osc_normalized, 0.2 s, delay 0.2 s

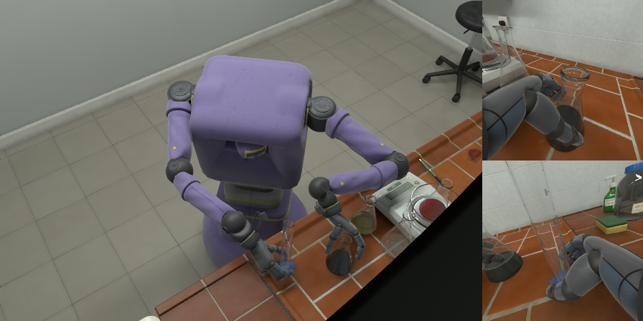R 644 211 33, -20 77 -61, 97 26 1, 52, tips 17 6 106, 26 74 106, 7 74 106. L 595 374 68, 70 -3 -71, -4 -100 0, 73, tips 17 4 106, 26 -84 107, 7 -84 107. Camera 1330 244 1291, -64 -15 -75, -20 98 -3

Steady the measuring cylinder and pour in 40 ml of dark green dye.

[0.002, -0.019, 0.025, 0.000, 0.000, 0.000, 0.39, 0.000, 0.000, 0.000, 0.000, 0.000, 0.000, 0.000, 0.000, 0.000, 0.000, 0.000, 0.000, 0.000, 0.000, 0.000, -0.52, 0.001, -0.011, 0.001, 0.000, 0.010, 0.000, 0.000, 0.010, 0.000]
